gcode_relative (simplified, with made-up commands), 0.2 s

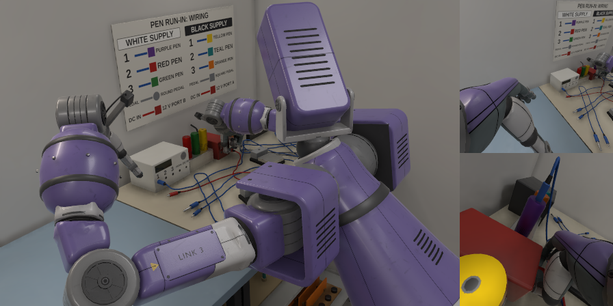R 675 -410 816, 9 0 -100, -4 -100 0, 0, tips 14 37 104, 19 57 107, 7 45 62, -10 43 55. L 450 232 1078, -8 -49 -87, -99 17 0, 96, tips 15 12 123, 21 -106 124, 4 -106 125, -13 -107 122. Base. Camera -259 741 1456, 58 -71 -40, -79 -62 -5

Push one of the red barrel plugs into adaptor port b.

T1 G91 G1 X-4.5 Y-1.3 Z0.1 A0.0 B0.0 C0.0 S0.3
T1 M100 (thumb) -4.8 -12.9 9.5
T1 M100 (index) -3.4 13.5 10.9
